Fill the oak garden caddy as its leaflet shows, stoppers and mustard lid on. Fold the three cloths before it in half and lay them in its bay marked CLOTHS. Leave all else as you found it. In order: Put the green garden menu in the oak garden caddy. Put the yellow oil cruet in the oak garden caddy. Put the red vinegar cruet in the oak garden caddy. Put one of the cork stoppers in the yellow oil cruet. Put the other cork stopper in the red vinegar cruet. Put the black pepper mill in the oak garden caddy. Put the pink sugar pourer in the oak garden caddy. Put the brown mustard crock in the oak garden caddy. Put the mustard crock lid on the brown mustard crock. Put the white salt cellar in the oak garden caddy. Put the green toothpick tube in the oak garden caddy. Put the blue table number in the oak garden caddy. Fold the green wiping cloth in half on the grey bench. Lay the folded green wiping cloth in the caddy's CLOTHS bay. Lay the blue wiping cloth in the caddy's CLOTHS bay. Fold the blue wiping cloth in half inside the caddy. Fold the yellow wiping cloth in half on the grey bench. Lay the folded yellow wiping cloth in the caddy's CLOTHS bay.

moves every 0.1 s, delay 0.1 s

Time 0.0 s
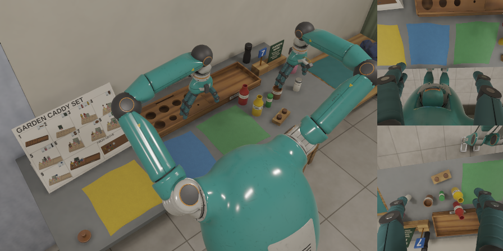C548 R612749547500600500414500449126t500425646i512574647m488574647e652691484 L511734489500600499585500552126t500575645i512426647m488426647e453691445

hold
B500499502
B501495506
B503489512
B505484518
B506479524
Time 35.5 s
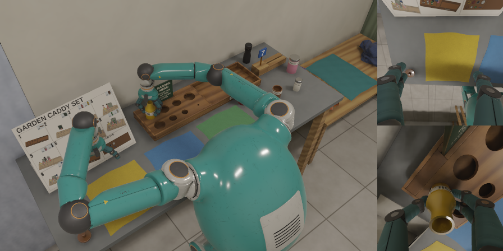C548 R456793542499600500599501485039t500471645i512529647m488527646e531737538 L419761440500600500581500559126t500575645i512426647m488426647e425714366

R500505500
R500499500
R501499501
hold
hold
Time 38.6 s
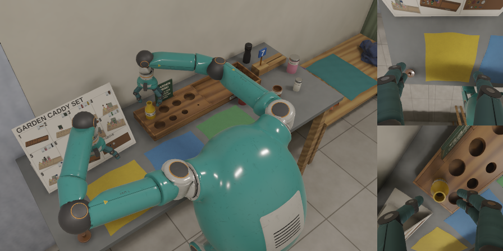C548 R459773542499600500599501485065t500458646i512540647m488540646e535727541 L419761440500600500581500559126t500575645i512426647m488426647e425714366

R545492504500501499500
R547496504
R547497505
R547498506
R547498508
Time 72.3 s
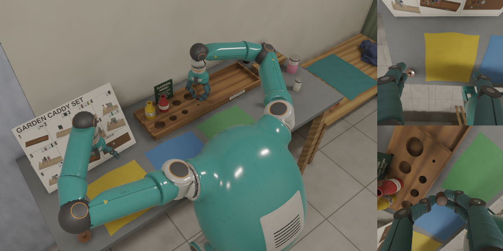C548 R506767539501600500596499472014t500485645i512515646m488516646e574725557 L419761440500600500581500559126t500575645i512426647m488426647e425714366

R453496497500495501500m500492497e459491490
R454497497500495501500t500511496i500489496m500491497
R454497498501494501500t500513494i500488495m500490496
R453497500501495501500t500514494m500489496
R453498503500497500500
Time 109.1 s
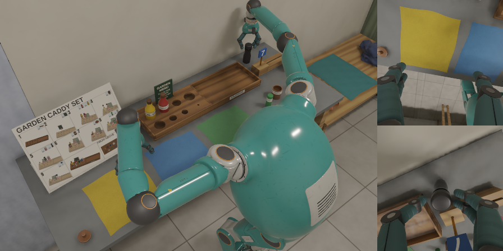C548 R582783656500600500596500527052t500465645i512534647m488533647e612733587 L452761444500600500571500570126t500575645i512426647m488426647e470714371

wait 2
Rt500508500i500492500m500491500
Rt500512500i500488500m500488500
Rt500512500i500488500m500488500
Rt500503499i500497499m500497499
Rt500508497i500494498m500492497
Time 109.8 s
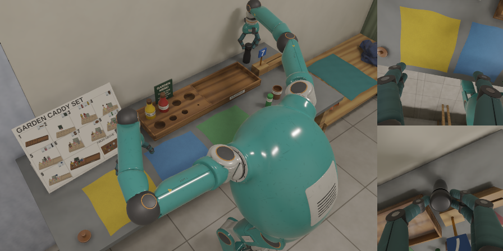C548 R582783656500600500596500527034t500474646i512525647m488525647e612733587 L452761444500600500571500570126t500575645i512426647m488426647e470714371

Rt500517494i500488496m500486495
Rt500522492i500484495m500482494
hold
Rt500517495i500488497m500485496
Rt500515495i500489497m500486496
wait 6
R500497500
R500493500
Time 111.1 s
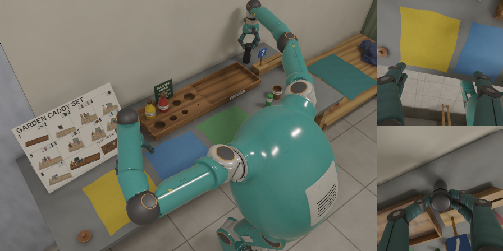C548 R582783656500600500596500527031t500476645i512523646m488524646e612733587 L452761444500600500571500570126t500575645i512426647m488426647e470714371

R500485499
R499478498
R498471496t500517495i500488497m500485496
R495468492t500519493i500486496m500483495
R485475482t500521492i500484495m500481494
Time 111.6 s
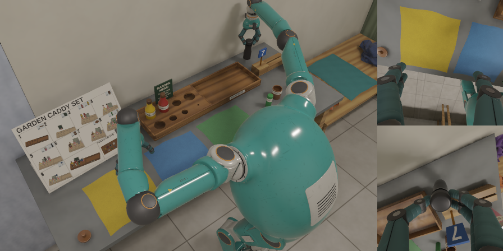C548 R582773654500600500596500527031t500476645i512524646m488524646e611727586 L452761444500600500571500570126t500575645i512426647m488426647e470714371

R475485471499500500500t500522491
R471493466i500484495
R469496464
R469497464
R469497464
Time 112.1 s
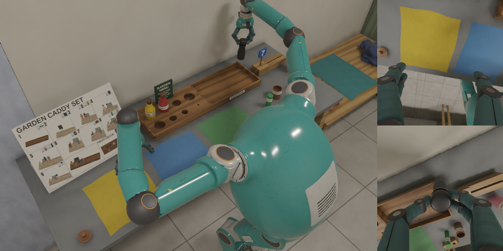C548 R568766638500600500596500527030t500476645i512523646m488524646e618726586 L452761444500600500571500570126t500575645i512426647m488426647e470714371

R469498464499497500500
R469499464499493500500
R469499465499492501500
R469499465499493501500
R469499464500493500500
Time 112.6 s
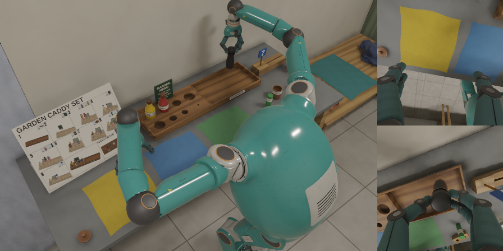C548 R551766619500600500594500535030t500476645i512523646m488524646e615726586 L452761444500600500571500570126t500575645i512426647m488426647e470714372

R469499464500493500500
R469499464499493500500
R469499465499494500500
R469500465500494500500e479498498
R469500464500493501500
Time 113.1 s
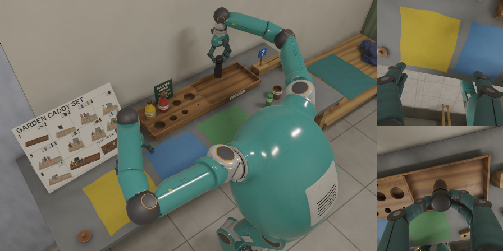C548 R535766600501600500589500546030t500476645i512523646m488524646e604727586 L452761444500600500571500570126t500575645i512426647m488426647e470714371

R469499465499492501500
R468500466499493500500e471494495
R466500468500494500500e469491493
R464500470500496500500e465494490
R462499473
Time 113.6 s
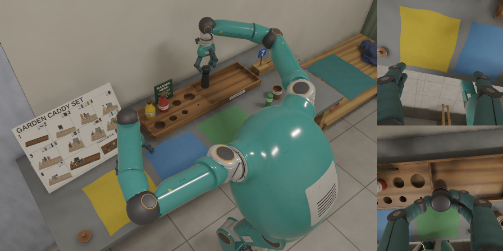C548 R517766582501600500582500557030t500476645i512523646m488524646e587724583 L452761444500600500571500570126t500575645i512426647m488426647e470714372

R461501475
R460504477
R459500479
R462501480
R466502482
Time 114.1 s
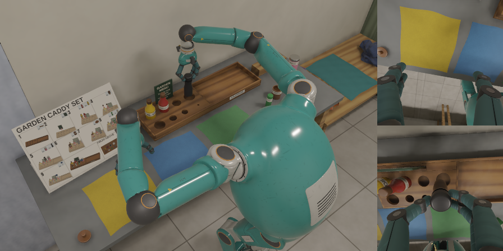C548 R496766569501600499582500558030t500476645i512523646m488524646e566724573 L452761444500600500571500570126t500575645i512426647m488426647e470713371

R474505487
R482507492
R491508496
R497507499
R500505500
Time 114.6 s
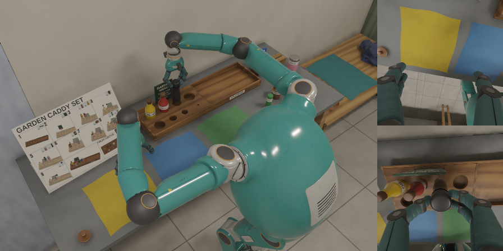C548 R485769564501600499582500557030t500476645i512523646m488524646e558725567 L452761444500600500571500570126t500575645i512426647m488426647e470713371

hold
hold
hold
R501500500
R501501500
R501502501
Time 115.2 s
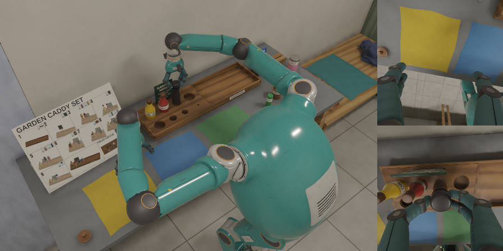C548 R486771564500600499582500557030t500476645i512523646m488524646e559726567 L452761444500600500571500570126t500575645i512426647m488426647e470713371

R501504501
R501505500
R500506500
R500505500
R500505500
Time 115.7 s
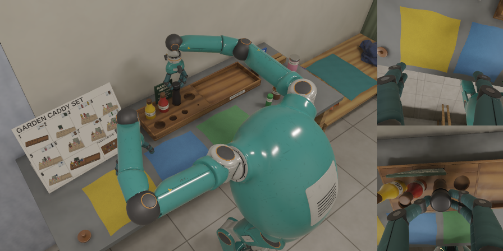C548 R486773564500600499582500557030t500476645i512523646m488524646e559727568 L452761444500600500571500570126t500575645i512426647m488426647e470713371

R500505500
R500506500
R500505500
R500505500
R500505500
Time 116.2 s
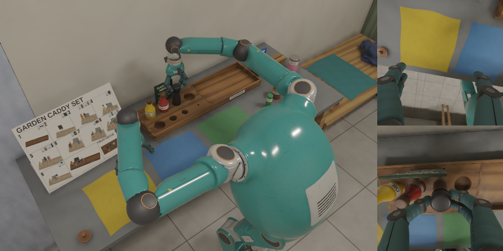C548 R486776564500600499582500557030t500476645i512523646m488524646e559729568 L452761444500600500571500570126t500575645i512426647m488426647e470713371

R500505500
R500505500
R501506500
R501506499
R500505500
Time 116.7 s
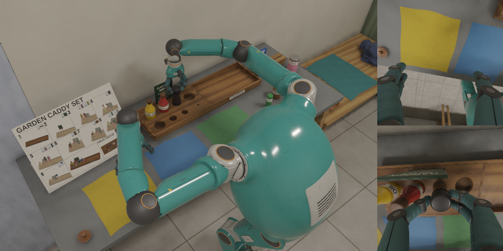C548 R486779564500600499582500557030t500476645i512523646m488524646e560731569 L452761444500600500571500570126t500575645i512426647m488426647e470713371

R500504500
R500505500
R500505500
R500499500
hold
